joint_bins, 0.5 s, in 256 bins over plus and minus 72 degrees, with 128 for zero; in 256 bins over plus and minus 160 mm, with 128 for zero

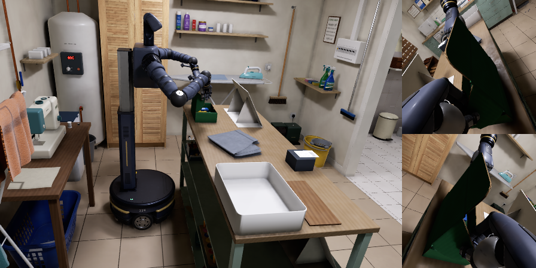R joints 43 55 -43 123 86 -68 -21, 423 -139 190, 2 8 -100, 27 96 8, 0, tips 18 41 124, 23 56 127, 4 49 123, -12 47 122, -27 49 109. L joints 75 67 -83 124 95 -48 -21, 418 152 189, 2 -8 -100, -30 95 -8, 0, tips 21 -40 123, 23 -55 127, 5 -46 123, -13 -47 122, -28 -49 110. Torso joints 784. Base. Camera 56 -2080 769, 17 90 -40, 98 -16 7

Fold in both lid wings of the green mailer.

142 107 121 103 148 103 83 0 127 127 128 128 127 127 128 128 128 128 128 128 128 128 128 130 107 129 103 158 104 75 0 127 128 128 128 128 128 128 127 128 128 128 128 128 128 128 128 128 128 128
